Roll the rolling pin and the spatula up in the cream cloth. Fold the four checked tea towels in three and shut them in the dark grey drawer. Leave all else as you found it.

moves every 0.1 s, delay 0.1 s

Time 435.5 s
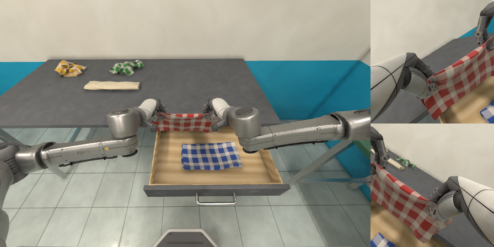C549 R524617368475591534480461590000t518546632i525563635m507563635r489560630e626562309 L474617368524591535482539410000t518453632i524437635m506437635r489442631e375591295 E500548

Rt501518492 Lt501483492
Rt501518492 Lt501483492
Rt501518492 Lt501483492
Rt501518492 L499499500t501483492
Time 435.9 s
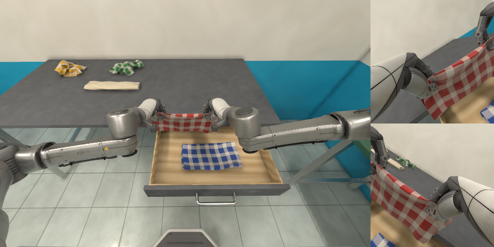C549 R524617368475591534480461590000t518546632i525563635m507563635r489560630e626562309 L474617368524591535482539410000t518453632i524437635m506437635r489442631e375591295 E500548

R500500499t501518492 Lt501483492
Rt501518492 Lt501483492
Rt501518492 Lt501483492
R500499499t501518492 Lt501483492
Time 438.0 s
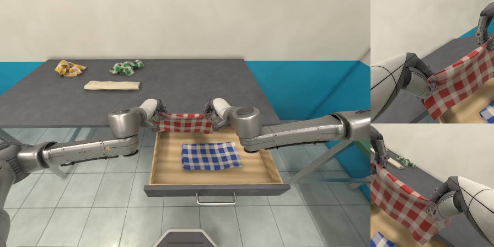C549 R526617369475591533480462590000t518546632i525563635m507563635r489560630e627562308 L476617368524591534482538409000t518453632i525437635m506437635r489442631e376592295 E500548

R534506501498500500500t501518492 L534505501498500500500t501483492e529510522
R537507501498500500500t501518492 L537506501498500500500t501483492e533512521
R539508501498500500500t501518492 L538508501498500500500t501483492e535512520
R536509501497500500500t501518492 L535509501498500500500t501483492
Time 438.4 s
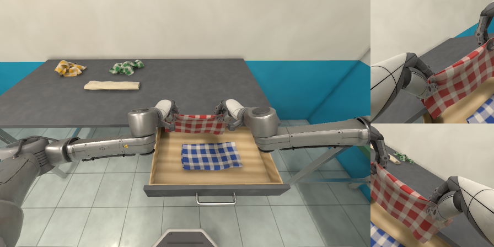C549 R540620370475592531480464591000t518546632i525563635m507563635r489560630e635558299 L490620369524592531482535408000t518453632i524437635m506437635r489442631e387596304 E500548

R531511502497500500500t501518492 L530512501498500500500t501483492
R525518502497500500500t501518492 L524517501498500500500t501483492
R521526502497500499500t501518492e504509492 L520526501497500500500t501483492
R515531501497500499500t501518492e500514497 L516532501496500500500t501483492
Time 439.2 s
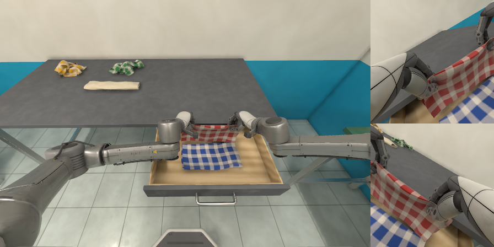C549 R558640370475594522480473594000t518546632i525563635m507563635r489560630e641563289 L507640370524594522482527405000t518453632i525437635m506437635r489442631e406607307 E500548

R499511491498500500500t501518492 L499511491498500500500t501483492e500502498
R500511489498500499500t501518492 L499512490497500500500t501483492
R500511487497500499500t501518492 L499512487497500500500t501483492
R499512485496500500500t501518492 L499513484496500500500t501483492
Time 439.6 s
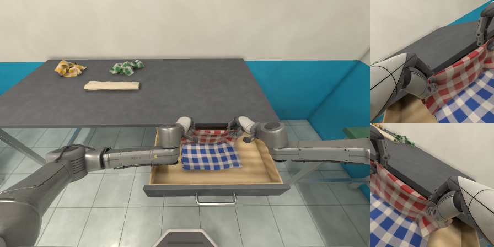C549 R558646367475595519479476595000t518546632i525563635m507563635r489560630e641565289 L507646366524595519482524404000t518453632i525437635m506437635r489442631e406609306 E500548

R499513483496500500500t501519492 L499513483496500500500t501483492
R500514482497500500500t501519492 L499514482497500500500t501483492
R500515481497500500500t502519492 L499515481497500500500t501483492
R499515481496500500500t502519492 L500515481496500500500t501483492
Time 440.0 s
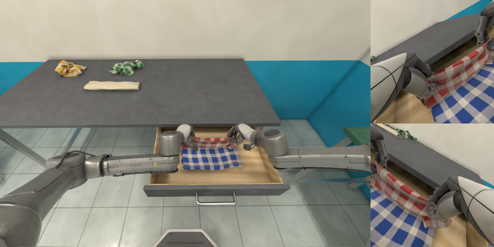C549 R558652360475596514480481596000t518546632i525563635m507563635r489560630e642568287 L508652359524596514482519403000t518453632i525437635m506437635r489442631e406613302 E500548

R499515481496500499500t502519491 L499515482496500500500t501483492e499505493
R500514483497500499500t502519491 L499514483497500500500t501483492e498505493
R500513484498500500500t502519491 L499513483t501483492e499507492
R500512484t502519492m499491497 L499512484499500500500t501483492
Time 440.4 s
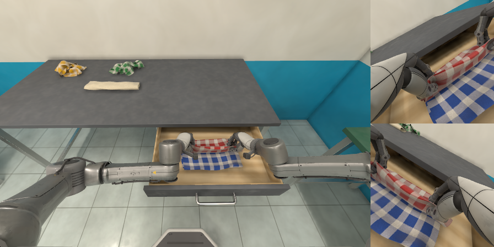C549 R558659352476597509480486597000t518546632i525563635m507563635r489560630e642571285 L508659351524597509482514403000t518453632i525437635m506437635r489442631e405616298 E500548

R499511484499500500500t502519492e500506497 L499511485498500500500t501483492
R499509487498500500500t502519491 L499510486t501483492
R499507490t502519491 L499507489498500500500t501483492
R500504493t502520491i498485494 L499504494t501483492
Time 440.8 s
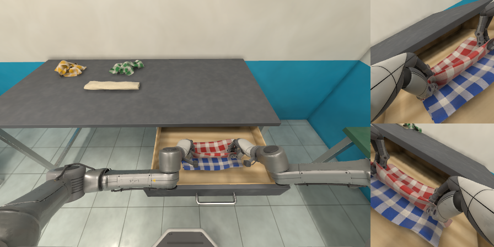C549 R558664346475597507480488597000t518546633i525563635m506562636r489560630e642574283 L508664345524597507482512402000t518453632i525437635m506437635r489442631e405620294 E500548

R500501497499500500500t502520491 L499501497t501483492
Rt502520491 Lt501483492
Rt502520491 Lt501483492
Rt502520492 Lt501483492
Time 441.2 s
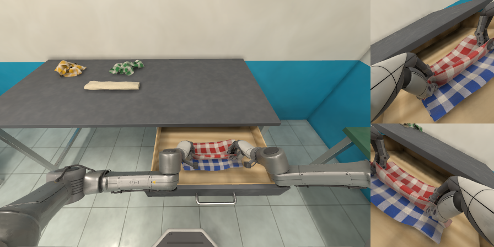C549 R558665345475597506480489597000t518546633i526562635m506562636r489560630e643574282 L508664344524597506482511402000t518453632i525437635m506437635r489442631e405620293 E500548

Rt502520492 Lt501483492
Rt502520491 Lt501483492
R499498499t502520491i497485494 Lt501483492
Rt502520491 Lt501483492
R499499499t502520491 Lt501483492
Rt502520491 Lt501483492
R499499499t502520491 Lt501483492
Rt502519492 Lt501486494i498513495m500505498
Rt501512496i498489497m500493497r500501501 L498499499t500491497i499510497m500504499
R499499498t499499500i499497499m501498498r500503501 L498499498t500492498m500503499
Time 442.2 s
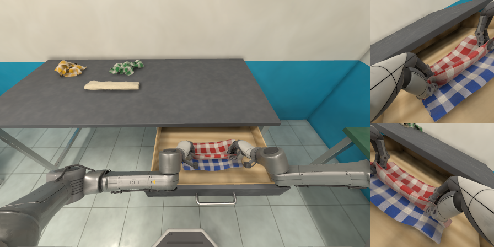C549 R558664345475597506480489597000t518546633i526562635m506563636r489560630e643574282 L508664344524597506482511402000t518453632i524437635m506437635r489442631e405620293 E500548

R499499497t498491501i499503500m501503499r500506501 L499499498t499498499i499506498m500502499r500498500
Rt499493501i499501499m500500499r500502501 L500499497t499505501i500501499m501500500r500495500
R500498498t498491501i500504500m500504500r500504500 Lt498512502i500495500m500495501r500490500
R499498497t499496500i500502500m500502500r500501500 L499498497t498509502i500497500m500498500r500495500
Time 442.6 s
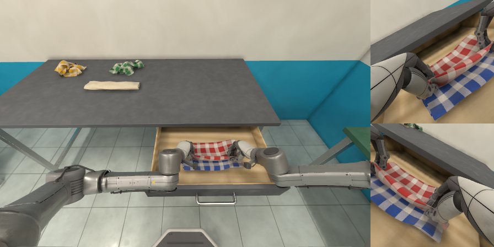C549 R558664344475597506480489597008t517539634i525563635m507564635r489565631e643574282 L507664344524597506482511402002t518456633i525438635m506437635r489440631e405620293 E500548

R499498497t499495500i500505500m500505500r500505500 L499498497t499508501i500495500m500496500r500495500
R499498497t500499500i500502500m500502500r500502500 L499498497t500502500i500499500m500499500r500499500
R499497497t499496500i500505500m500505500r500505500 L500498497t499504500i500496500m500496500r500496500
R500497497t500498500i500502500m500502500r500502500 L499497497t500502500i500498500m500499500r500498500
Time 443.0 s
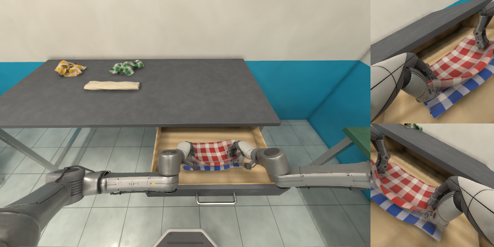C549 R558664344475597506480489597018t516533634i525567635m507568635r489568631e643574281 L507664343524597506482511402017t516466634i525433635m506433635r489433631e405621293 E500548

R500497497t499495500i500505500m500505500r500505500 L499497497t499505500i500495500m500496500r500495500
R499496497t500498500i500502500m500502500r500502500 L499497497t500502500i500498500m500498500r500498500
R499496497t499495500i500505500m500505500r500505500 L500496497t499504500i500496500m500495500r500496500
R499495497t500498500i500502500m500502500r500502500 L500495497t500501500i500499500m500498500r500499500
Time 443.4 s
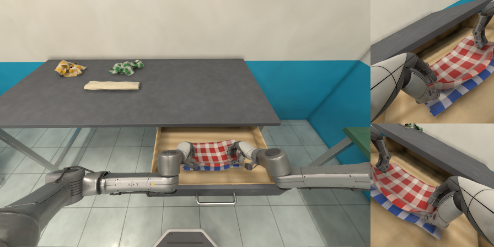C549 R558663343475597506480489597026t515529634i525572635m507572635r489573631e643573281 L507663342524597506482511402025t515470634i525429635m506429635r489428631e404621293 E500548

R499494496501500500500t499495500i500505500m500505500r500504500 L499494497501500500500t499504500i500496500m500496500r500496500
R499492497502500500500t500498500i500502500m500502500r500502500 L499493497502500500500t500502500i500498500m500499500r500498500
R500491497t499495500i500504500m500504500r500505500 L499491497t499505500i500495500m500496500r500496500e498496503
R500489497501500500500t500498500i500502500m500502500r500502500 L499489497501500500500t500501500i500499500m500499500r500499500
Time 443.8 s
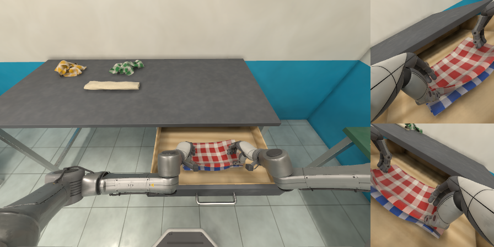C549 R558661342475597507480488597035t514525634i525576635m507577635r489577631e644572280 L507661341524597508482512402031t515473634i525426635m506425635r489425631e404621292 E500548

R499488498502500500500t499495500i500505500m500505500r500504500 L499488498502500500500t499504500i500496500m500496500r500496500
R499486499502500500500t500498500i500502500m500502500r500501500 L500487498502500500500t500502500i500499500m500498500r500498500
R499484500503500500500t499496500i500504500m500504500r500504500 L500484500503500500500t499505500i500495500m500495500r500495500
R499481502505500500500t500498500i500501500m500501500r500502500 L500481502504500500500t500501500i500499500m500499500r500499500
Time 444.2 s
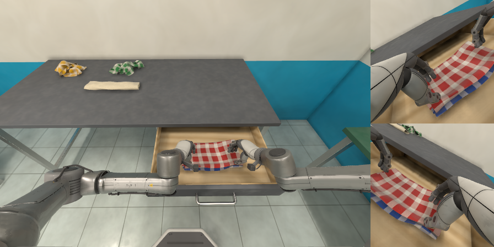C549 R558656341475596509480486597043t514521634i525581635m507581635r489581631e645570278 L507656340524597510482514403039t514477634i525422635m507422635r489421631e404620294 E500548

R499479505505500500500t499495500i500504500m500504500r500505500e502490501 L499479505505500500500t499504500i500496500m500496500r500496500e499493508
R499477507504500500500t500498500i500502500m500502500r500502500 L499477507505500500500t500501500i500499500m500499500r500499500e499491511
R499477509504500500500t499496500i500505500m500505500r500504500 L499477509505500500500t499505500i500496500m500496500r500496500
R499476509505500499500t500499500i500502500m500501500r500501500 L498477509504500500500t500501500i500499500m500499500r500499500
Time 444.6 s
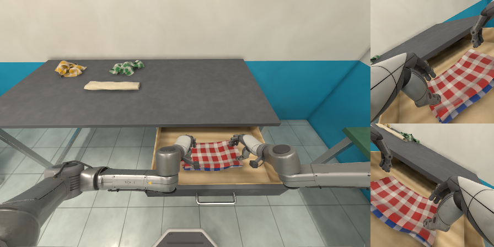C548 R558648344475596515480479596051t513517634i525584635m507584635r489585631e647566278 L507647343524596517482521404046t514480634i525418635m507418635r488418631e404617297 E500548

R499476509504501498500t499496500i500504500m500504500r500504500 L494476510504500502500t499504500i500496500m500496500r500496500
R498475510503501497500t500498500i500501500m500501500r500502500 L488475511503499503500t500501500i500499500m500499500r500499500
R498473513503502496500t499495500i500504500m500505500r500505500 L478473513503498503500t499504500i500496500m500496500r500496500e487481511
R497472514504502496500t500498500i500501500m500501500r500502500 L471472514503498504500t500501500i500499500m500499500r500499500e480477510
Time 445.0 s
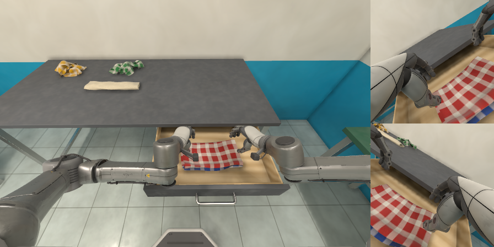C548 R558637348478595521480474595058t513514634i525588635m507588635r489588631e647561279 L505637348521595522482526405052t513483634i525415635m507415635r488415631e403613301 E500548

R497471515504502496500t499496500i500504500m500504500r500504500 L465471514503498504500t499504500i500496500m500496500r500496500e475475506
R497471515503502496500t500499500i500502500m500501500r500501500 L462472514503498504500t500501500i500498500m500499500r500499500e471474502
R498472515503502496500t499496500i500505500m500505500r500504500 L459473515503498504500t499504500i500495500m500496500r500496500e469473498
R498474515504501496500t500498500i500502500m500502500r500502500 L459474515503498504500t500502500i500499500m500499500r500499500e469472496
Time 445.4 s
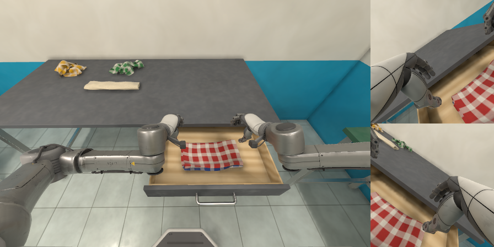C549 R557625355484595526481471594065t512510634i525591635m507591635r489592631e646554283 L491625354515595527484529406058t513486634i525412635m507412635r488411631e392603303 E500548

R497476513504501496500t499495500i500505500m500505500r500505500 L462477513503498504500t499504500i500496500m500496500r500496500e472474495
R497479511503502496500t500498500i500502500m500502500r500502500 L467480511504498504500t500502500i500498500m500498500r500498500e476478494
R498483509503502496500t499495499i500504500m500504500r500504500 L474483509504498504500t499505500i500495500m500495500r500495500
R499488506503502497500r500503500 L481488506503498503500t499507499i500493500m500493500r500493500
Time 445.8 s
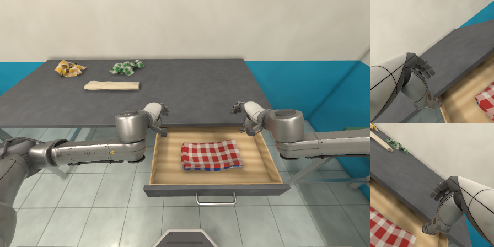C549 R557615362490595531482468593073t511507634i525596635m507596635r489596632e644549287 L474615361509594532484533407065t512490634i525408635m507409635r488408631e380592300 E500548

R499494502t500497500 L491494502501499502500
hold
R500499499 L500499499
hold
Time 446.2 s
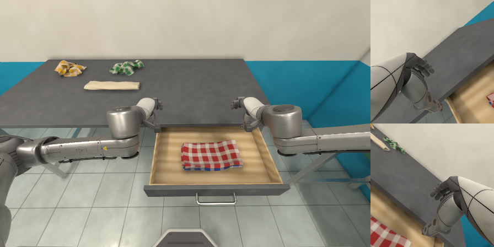C549 R557612364493594534482466592079t511503634i525598635m507598635r489599632e643549289 L469612362506594534485534407079t511496634i525401635m507402635r488401631e377588300 E500548

B500501500
B500506500
B500514500
B500523500
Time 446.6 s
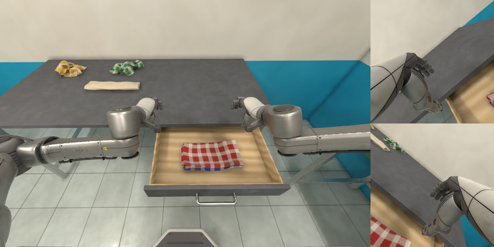C549 R557613364493594534482466592079t511503634i525598635m507598635r489599632e642548289 L469612362505594534485534407079t511497633i525401635m507402635r488401631e377588300 E500548

B500532500
L497499499 B500540500
B500547500
B500553501
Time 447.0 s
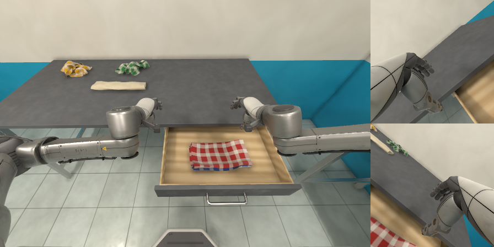C549 R556612364493594534482466592079t511503634i525598635m507598635r489599632e642549289 L469612362505594534485534407079t511497633i525401635m507402635r488401631e376588299 E500548

B499558501
B499563500
B500567500
B500569501
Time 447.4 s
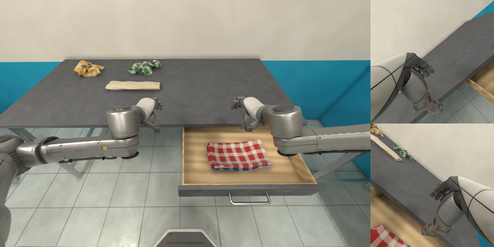C549 R557613364493594534482466592079t511503634i525598635m507598635r489599632e642548289 L469612362505594534485534407079t511497633i525401635m507402635r488401631e377588299 E500548

B500570501
B500571500
B500570500
B500567501
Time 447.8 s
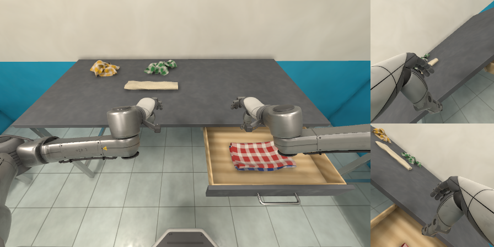C549 R557612364493594534482466592079t511503634i525598635m507598635r489599632e643549289 L469612362505594534485534407079t511497633i525401635m507402635r488401631e377588300 E500548

B500564501
B499559500
B499554500
B500547500
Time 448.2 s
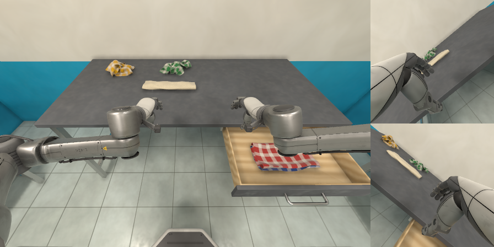C549 R557612363493594534482466592079t511503634i525598635m507598635r489599632e644548289 L469612362506594534485534407079t511497633i525401635m507402635r488401631e378588299 E500548

B500540501
B500532500
B500525500
B500516500
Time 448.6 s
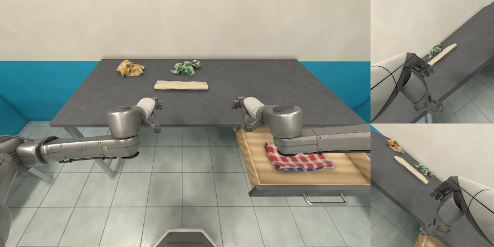C549 R557612364493594534482466592079t511503634i525598635m507598635r489599632e644549289 L469612362506594534485534407079t511497633i525401635m507402635r488401631e378588300 E500548

hold
B504502500
R503500499500500500500 B511504501
B520508501
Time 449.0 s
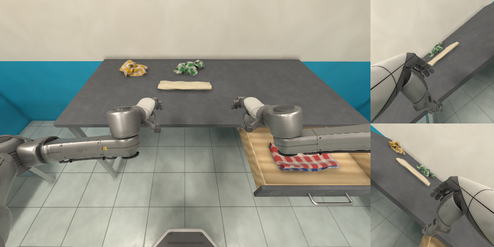C548 R557612364493594534482466592079t511503634i525598635m507598635r489599632e643549289 L469612363506594534485534407079t511497633i525401635m507402635r488401631e378588300 E500548

B528512501
B536516502
B542518502
B548520502
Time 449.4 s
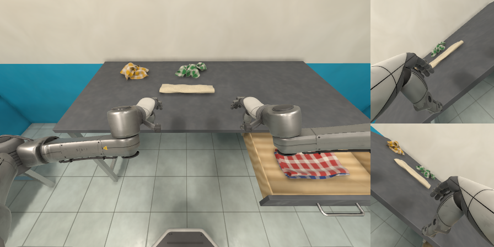C548 R557613364493594534482466592079t511503634i525598635m507598635r489599632e643549290 L469612363505594534485534407079t511497633i525401635m507402635r488401631e377588300 E500548

B552522503
B554523503
B556524503
B557524503
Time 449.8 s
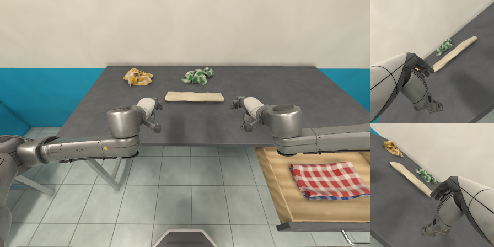C549 R557613364493594533482466592079t511503634i525598635m507598635r489599632e643549289 L469612363505594534485534407079t511497633i525401635m507402635r488401631e377588300 E500548

B555523503
B553522503
B550521502
B544519502
